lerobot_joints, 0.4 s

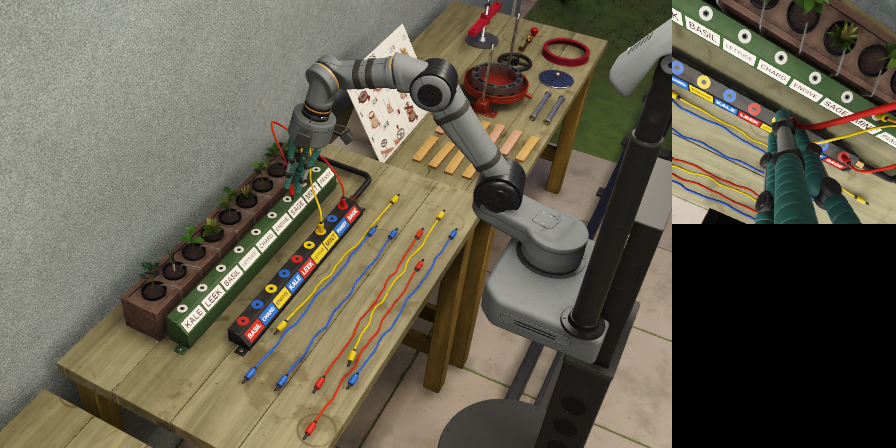R joints 13 -26 31 74 -13 74 -83, 667 105 229, 18 16 -97, 94 -31 13, 16. Torso joints 754. Base. Camera -121 1398 1417, 35 -67 -66, -87 -49 3
{"j1.pos": 13.2, "j2.pos": -26.2, "j3.pos": 30.7, "j4.pos": 74.0, "j5.pos": -13.2, "j6.pos": 74.4, "j7.pos": -83.2, "grip.pos": 13, "t1.pos": 753.7, "forward.pos": 0.0, "left.pos": 0.0, "turn_left.pos": 0.0}

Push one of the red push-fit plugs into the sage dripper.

{"j1.pos": 20.5, "j2.pos": -31.4, "j3.pos": 26.3, "j4.pos": 88.6, "j5.pos": -16.7, "j6.pos": 46.7, "j7.pos": -84.8, "grip.pos": 5, "t1.pos": 753.6, "forward.pos": 0.0, "left.pos": -0.1, "turn_left.pos": 0.0}
